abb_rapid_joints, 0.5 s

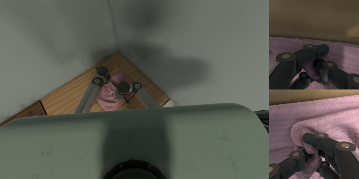R joints 4 -3 -36 97 -54 -83 -37, 383 105 71, 16 25 -95, -61 79 11, 0, tips 0 -10 142, 23 -7 142, 0 7 149, -23 -5 143. L joints 7 16 -23 99 2 -89 148, 537 230 73, 27 20 -94, 60 -80 0, 0, tips 0 8 142, 23 11 141, 0 -10 149, -23 6 144. Torso joints 864. Base. Head -4 66. Camera 113 -3 787, 40 -3 -91, -7 -100 0
T_ROB_R: MoveAbsJ [3.5,-3.3,-35.8,97.3,-53.7,-83.0,-36.6], vmax, fine, tool0;
T_ROB_R: g_MoveTo 0.2;
T_ROB_R: Set_thumb [0.0,-10.4,142.1];
T_ROB_R: Set_index [23.0,-6.7,142.4];
T_ROB_R: Set_middle [0.0,7.4,149.0];
T_ROB_R: Set_ring [-23.0,-4.9,143.1];
T_ROB_L: MoveAbsJ [6.9,15.8,-22.6,98.9,1.9,-88.9,148.1], vmax, fine, tool0;
T_ROB_L: g_MoveTo 0.0;
T_ROB_L: Set_thumb [0.0,7.5,141.8];
T_ROB_L: Set_index [23.0,11.2,140.7];
T_ROB_L: Set_middle [0.0,-9.6,149.0];
T_ROB_L: Set_ring [-23.0,5.5,143.6];
Set_torso [863.6];
Set_base [0.0,0.0,0.0];
Set_head [-4.0,66.0];

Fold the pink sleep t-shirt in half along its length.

T_ROB_R: MoveAbsJ [2.2,-4.2,-35.5,97.2,-45.9,-85.5,-45.1], vmax, fine, tool0;
T_ROB_R: g_MoveTo 0.6;
T_ROB_R: Set_thumb [0.0,6.3,132.9];
T_ROB_R: Set_index [23.0,-10.8,140.1];
T_ROB_R: Set_middle [0.0,-12.6,139.9];
T_ROB_R: Set_ring [-23.0,-8.8,139.9];
T_ROB_L: MoveAbsJ [7.7,13.4,-20.8,96.9,1.3,-89.4,146.5], vmax, fine, tool0;
T_ROB_L: Set_thumb [0.0,-7.3,133.1];
T_ROB_L: Set_index [23.0,11.5,139.9];
T_ROB_L: Set_middle [0.0,10.8,139.7];
T_ROB_L: Set_ring [-23.0,11.5,140.4];
Set_base [-0.2,0.0,0.0];
Set_head [-4.2,65.9];
